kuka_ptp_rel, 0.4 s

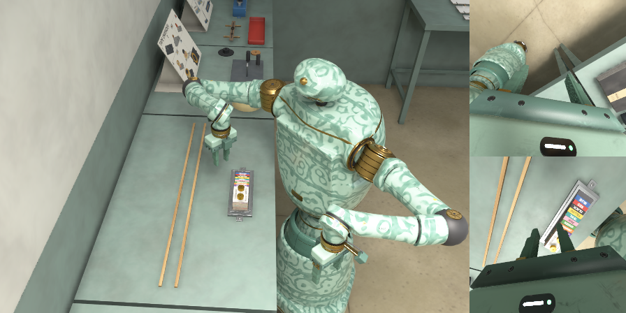R joints 91 56 -68 139 -130 130 122, 350 -213 158, 0 0 -100, -100 -5 0, 34. L joints 129 79 -111 122 136 -114 -10, 400 369 162, 0 0 -100, 100 0 0, 73. Torso joints 262. Base. Camera 1103 860 1251, -47 -62 -64, -80 60 1

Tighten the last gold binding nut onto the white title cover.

END
